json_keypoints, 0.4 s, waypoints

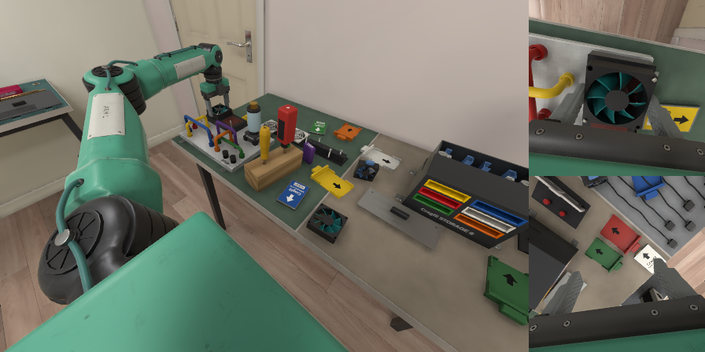R 583 -346 284, 0 0 -100, -64 -77 0, 96. L 566 743 71, 0 0 -100, 100 2 0, 79. Base. Camera 114 56 474, 51 48 -71, 68 -73 0
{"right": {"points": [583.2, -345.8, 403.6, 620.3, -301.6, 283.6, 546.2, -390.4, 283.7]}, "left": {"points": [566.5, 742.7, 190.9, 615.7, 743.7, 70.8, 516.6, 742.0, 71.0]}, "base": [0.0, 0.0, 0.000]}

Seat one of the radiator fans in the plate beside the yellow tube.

{"right": {"points": [583.8, -346.2, 403.7, 620.6, -301.6, 283.7, 546.1, -390.1, 283.7]}, "left": {"points": [567.3, 743.5, 190.2, 623.4, 744.0, 69.7, 509.3, 742.0, 70.6]}, "base": [-0.4, -0.7, 0.000]}
